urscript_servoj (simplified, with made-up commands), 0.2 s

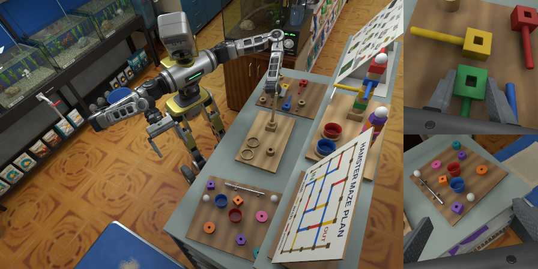R joints 99 85 -71 133 -107 77 48, 434 -320 245, 77 0 -64, 0 -100 0, 110. L joints 105 60 -125 115 -104 111 164, 333 411 34, -26 66 -71, 93 37 0, 40. Torso joints 366. Base. Camera 1071 -462 1010, -60 27 -75, 55 82 -16
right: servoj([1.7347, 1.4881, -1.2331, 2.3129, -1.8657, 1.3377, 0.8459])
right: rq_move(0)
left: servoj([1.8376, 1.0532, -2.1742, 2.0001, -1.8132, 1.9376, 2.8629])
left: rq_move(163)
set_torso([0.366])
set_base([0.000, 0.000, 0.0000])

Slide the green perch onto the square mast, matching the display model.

left: rq_move(187)
set_base([0.000, 0.000, 0.0001])
